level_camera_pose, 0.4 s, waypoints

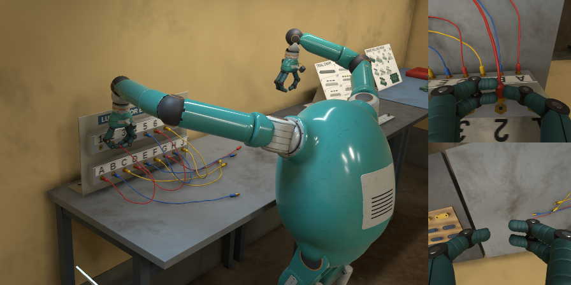R 343 559 2102, -3 100 4, -77 0 -63, 24, tips 0 -21 129, 12 20 130, -12 20 130. L -306 681 1662, -7 99 9, -74 0 -67, 5, tips 0 12 129, 12 -10 130, -12 -9 131. Base. Camera 861, 2 36 93, 100 -5 0
R586640776497600504423500437024t500500500i500500500m500500500 L423670666493599509426500433005t500500500i500500500m500500500 B500500500

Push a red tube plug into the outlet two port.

R586640775497600504423500437024 L421670668492599509425500433000t500486491i500511494m500513493
